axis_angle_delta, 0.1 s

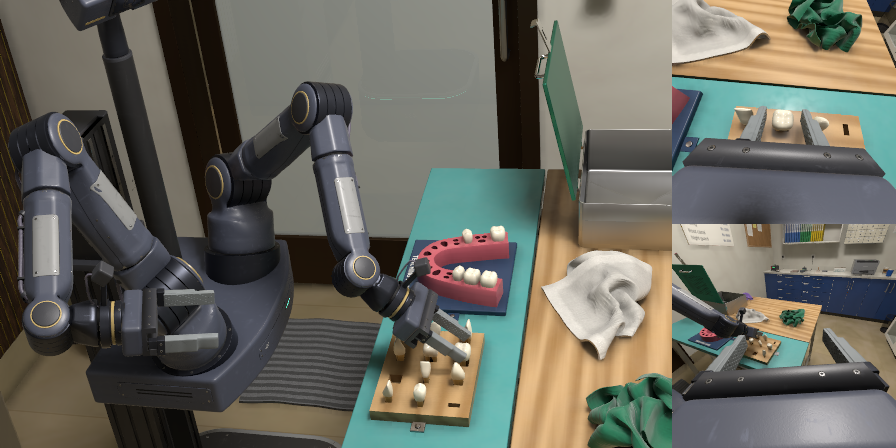R 249 -426 331, 91 38 -17, 39 -92 7, 110. L 558 -125 62, 77 1 -64, 1 -100 0, 49. Base. Camera 817 -1501 1195, -27 81 -52, 96 24 -12

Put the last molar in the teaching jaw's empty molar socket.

right position: 0.0 0.0 0.0; rotation: -0.51 -0.83 0.23 0.1
left position: 0.0 0.0 -0.9; rotation: -0.73 -0.34 -0.59 0.1
base: 0.0 0.0 0.0
